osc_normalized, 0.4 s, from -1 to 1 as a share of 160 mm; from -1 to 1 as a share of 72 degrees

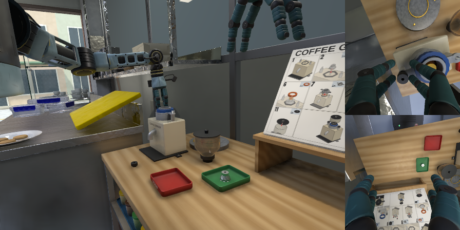R 564 -78 389, 0 0 -100, 0 100 0, 112, tips 19 -66 131, 19 66 131, -19 66 131, -19 -66 131. L 536 495 207, 8 -1 -100, -18 -98 0, 27, tips 19 21 131, 19 -22 131, -19 -22 131, -19 22 131. Base. Camera 256 -387 324, 35 92 -18, 93 -36 -6

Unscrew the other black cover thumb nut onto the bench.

[0.000, 0.000, 0.000, 0.000, 0.000, 0.000, -1.00, 0.000, 0.000, 0.000, 0.000, 0.000, 0.000, 0.000, 0.000, 0.000, 0.000, 0.000, 0.000, 0.003, 0.015, 0.000, -0.001, 0.001, 0.096, 0.72, 0.000, -0.023, -0.009, 0.000, 0.039, -0.016, 0.000, 0.036, -0.012, 0.000, -0.037, -0.014, 0.000, 0.000, 0.000]
